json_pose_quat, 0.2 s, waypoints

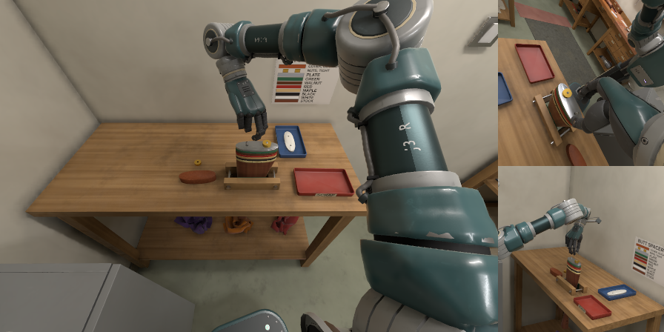R 547 -157 1033, 2 1 -100, -96 -29 -2, 36, tips 15 21 124, 24 72 125, 6 72 125, -10 40 66, -22 39 60. Base. Head -18 48. Camera 139 -17 1365, 63 -21 -75, -30 -95 1
{"arm": {"position": [0.547, -0.157, 1.033], "rotation": [0.011, -0.803, 0.596, -0.006], "gripper": 0.036, "thumb": [0.015, 0.021, 0.124], "index": [0.024, 0.072, 0.125], "middle": [0.006, 0.072, 0.125], "ring": [-0.010, 0.040, 0.066], "little": [-0.022, 0.039, 0.060]}, "base": [0.000, 0.000, 0.000], "head": [-0.307, 0.838]}

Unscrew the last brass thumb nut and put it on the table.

{"arm": {"position": [0.541, -0.167, 1.033], "rotation": [0.011, -0.642, 0.767, -0.005], "index": [0.024, 0.073, 0.125], "middle": [0.006, 0.073, 0.125], "little": [-0.021, 0.039, 0.059]}, "head": [-0.306, 0.837]}
